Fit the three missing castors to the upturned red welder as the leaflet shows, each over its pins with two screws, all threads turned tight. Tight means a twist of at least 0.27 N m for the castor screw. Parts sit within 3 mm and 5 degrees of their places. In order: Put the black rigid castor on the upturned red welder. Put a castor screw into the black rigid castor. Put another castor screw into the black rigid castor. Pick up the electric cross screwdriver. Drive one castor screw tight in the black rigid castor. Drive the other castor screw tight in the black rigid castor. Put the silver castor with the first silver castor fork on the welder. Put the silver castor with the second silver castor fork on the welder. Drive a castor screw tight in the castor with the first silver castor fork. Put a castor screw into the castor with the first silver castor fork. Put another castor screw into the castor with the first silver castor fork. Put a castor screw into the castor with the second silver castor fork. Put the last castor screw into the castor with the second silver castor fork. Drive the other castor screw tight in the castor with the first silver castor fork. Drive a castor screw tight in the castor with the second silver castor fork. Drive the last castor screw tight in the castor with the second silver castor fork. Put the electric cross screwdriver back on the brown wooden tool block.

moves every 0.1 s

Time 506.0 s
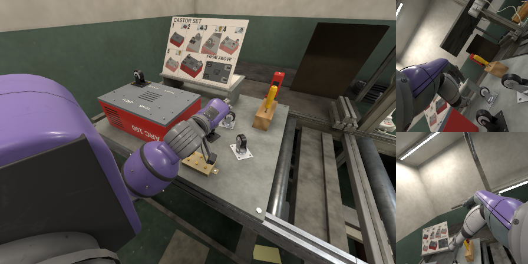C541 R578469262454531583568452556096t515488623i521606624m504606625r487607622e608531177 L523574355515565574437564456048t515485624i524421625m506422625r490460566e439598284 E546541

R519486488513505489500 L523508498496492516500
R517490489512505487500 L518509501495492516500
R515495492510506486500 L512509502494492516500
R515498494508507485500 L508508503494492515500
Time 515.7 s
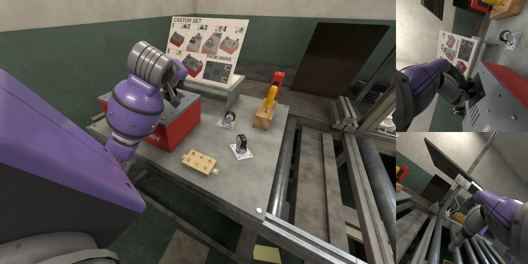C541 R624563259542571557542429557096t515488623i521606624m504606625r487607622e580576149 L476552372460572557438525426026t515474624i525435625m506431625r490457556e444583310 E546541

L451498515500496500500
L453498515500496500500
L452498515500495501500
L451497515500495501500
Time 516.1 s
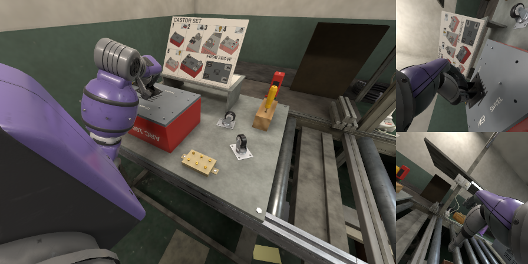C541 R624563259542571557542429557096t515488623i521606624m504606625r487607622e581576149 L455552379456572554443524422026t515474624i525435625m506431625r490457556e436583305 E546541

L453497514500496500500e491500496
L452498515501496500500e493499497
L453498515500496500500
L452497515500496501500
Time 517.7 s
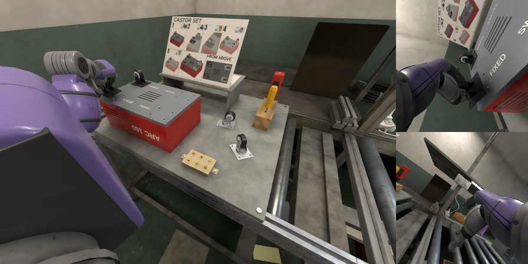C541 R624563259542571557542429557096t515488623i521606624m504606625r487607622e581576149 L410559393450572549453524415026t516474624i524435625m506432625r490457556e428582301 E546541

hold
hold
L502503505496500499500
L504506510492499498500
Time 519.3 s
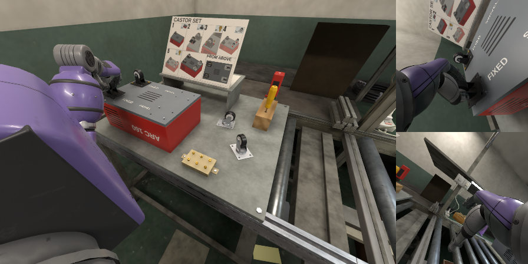C541 R624563259542571557542429557096t515488623i521606624m504606625r487607622e581576149 L412563397453579538455516412026t515474624i524435625m507432625r490457556e427577306 E546541

L500504500
L500504499500500500500
L500504499
L500504500
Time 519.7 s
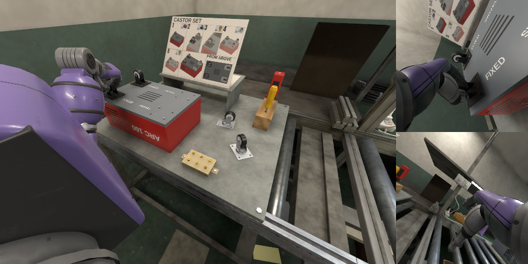C541 R624563259542571557542429557096t515488623i521606624m504606625r487607622e581576150 L411565397453580538456516412025t514474624i523435625m507432625r490457556e427578305 E546541

L500506500
L501505500
L500499500
hold
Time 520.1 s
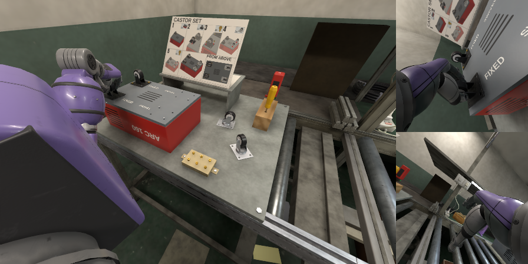C541 R624563259542571557542429557096t515488623i521606624m504606625r487607622e581576149 L411565397453580538456515412025t513474624i523435625m507431625r490457556e427578305 E546541

hold
hold
Lt507463484m498516493
hold
hold
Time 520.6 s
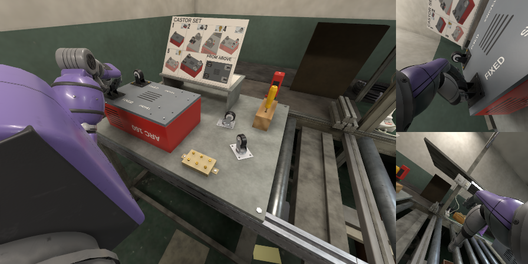C541 R624563259542571557542429557096t515488623i521606624m504606625r487607622e581576150 L411565397453580538456516412025t513474624i523435625m506431625r490457556e427578305 E546541

L501500500500498500500
L501501501500497500500
L500501501500497500500
L499501500500497500500
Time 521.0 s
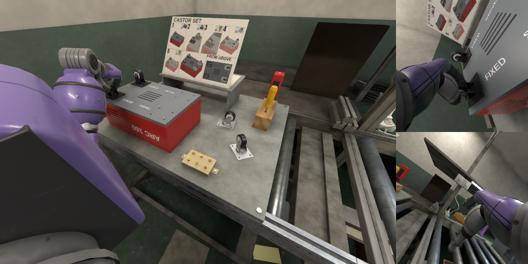C541 R624563259542571557542429557096t515488623i521606624m504606625r487607622e581576150 L411565398452580536459515410025t513474624i523435625m506431625r490457556e428578305 E546541

L500501499t508463484
L500501498
L500500498
L501501499
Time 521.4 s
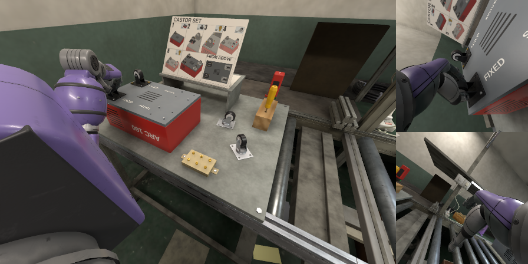C541 R624563259542571557542429557096t515488623i521606624m504606625r487607622e581576149 L412566397451580536460516410025t515474624i523435625m506432625r490457556e428578305 E546541

L501501499500501500500
L501501500500502500500
L500502500500503500500
L500502500500503500500
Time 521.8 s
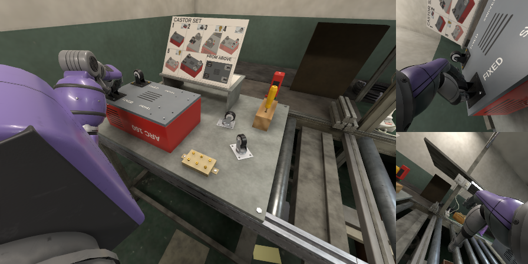C541 R624563259542571557542429557096t515488623i521606624m504606625r487607622e581576150 L412566397453580538456516411025t515474624i523435625m506432625r490457556e428579304 E546541

L499502501500503500500
L498501501500503500500
L498501500500503500500
L498502499500503500500
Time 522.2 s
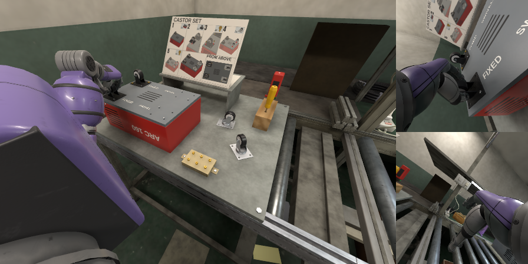C541 R624563259542571557542429557096t515488623i521606624m504606625r487607622e581576150 L411566397454580539453516413025t515474624i523435625m506432625r490457556e427578304 E546541

hold
L499501499500501500500
L500502499
hold
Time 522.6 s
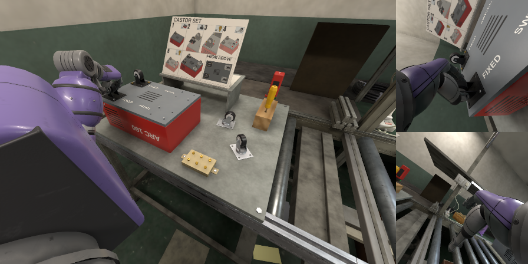C541 R624563259542571557542429557096t515488623i521606624m504606625r487607622e581576149 L412566397454579540451516414025t516473624i523434625m506432625r490457556e427578304 E546541

L501501499500499500500
L501501500500497500500
L501502500500497500500
L500501500500497500500
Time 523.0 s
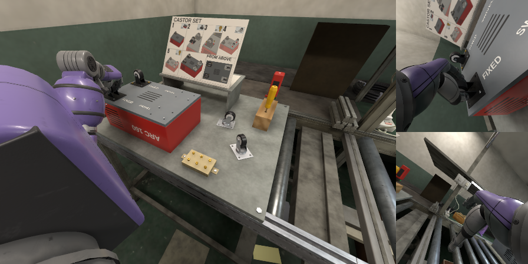C541 R624563259542571557542429557096t515488623i521606624m504606625r487607622e581576150 L412566397453579538455515412025t515473624i523435625m506432625r490457556e427579304 E546541

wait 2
L500500500t504472490i498516495m500512496
Lt501490498i499506499m500504499
Lt500501500i500499500m500499500
Lt500501500i500499500
Lt500501500i500498500m500498500
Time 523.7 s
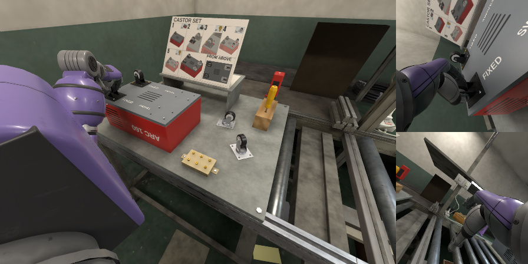C541 R624563259542571557542429557096t515488623i521606624m504606625r487607622e581576150 L412566397453580538455515412029t515476624i523433626m506430625r490457556e427579304 E546541

Lt500502500i500498500m500498500
Lt501506500i500495500m500495500r500501502
Lt501511500i500490500m500490500r500501505
Lt500508500m500492500r500503506
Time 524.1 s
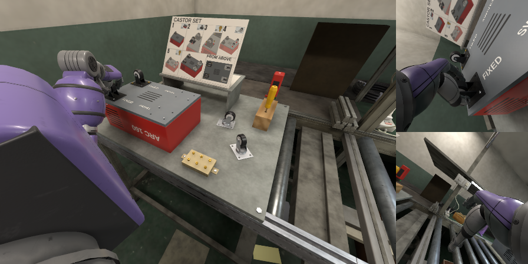C541 R624563259542571557542429557096t515488623i521606624m504606625r487607622e581576150 L412566397453579538456515412046t515484624i523424626m506422625r490458559e427579304 E546541

Li501495500m500497500r500502506
Lr500501505
hold
L501499500t500499500r500500502
